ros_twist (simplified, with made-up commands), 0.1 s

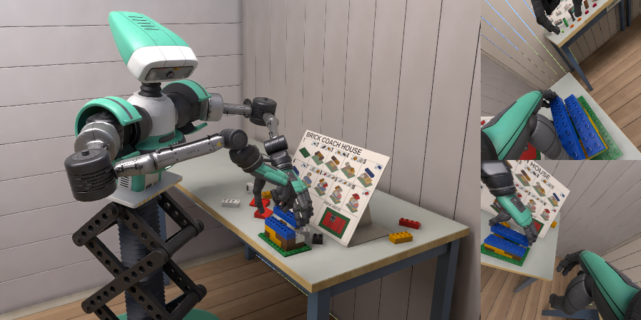R 519 -150 961, 0 1 -100, 79 61 1, 44, tips 15 17 124, 24 77 125, 6 77 125, -10 40 66, -22 39 60. L 494 56 850, -1 -1 -100, -78 62 1, 96, tips 13 22 118, 22 -115 119, 5 -115 120, -12 -109 120, -28 -106 101. Base. Camera 894 -1172 1426, -40 87 -30, 91 41 -1

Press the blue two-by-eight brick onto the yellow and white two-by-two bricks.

right_twist: {linear: {x: 0.000, y: 0.000, z: 0.000}, angular: {x: 0.00, y: 0.00, z: 0.00}}
right_gripper: {position: 0.044}
right_thumb: {thumb_x: 0.000, thumb_y: 0.000, thumb_z: 0.000}
right_index: {index_x: 0.000, index_y: 0.000, index_z: 0.000}
right_middle: {middle_x: 0.000, middle_y: 0.000, middle_z: 0.000}
right_ring: {ring_x: 0.000, ring_y: 0.000, ring_z: 0.000}
right_little: {little_x: 0.000, little_y: 0.000, little_z: 0.000}
left_twist: {linear: {x: 0.005, y: 0.000, z: -0.049}, angular: {x: -0.04, y: 0.02, z: 0.00}}
left_gripper: {position: 0.096}
left_thumb: {thumb_x: 0.000, thumb_y: 0.000, thumb_z: 0.000}
left_index: {index_x: 0.000, index_y: 0.000, index_z: 0.000}
left_middle: {middle_x: 0.000, middle_y: 0.000, middle_z: 0.000}
left_ring: {ring_x: 0.000, ring_y: 0.000, ring_z: 0.000}
left_little: {little_x: 0.000, little_y: 0.000, little_z: 0.000}
cmd_vel: {linear: {x: 0.000, y: 0.000}, angular: {z: 0.00}}
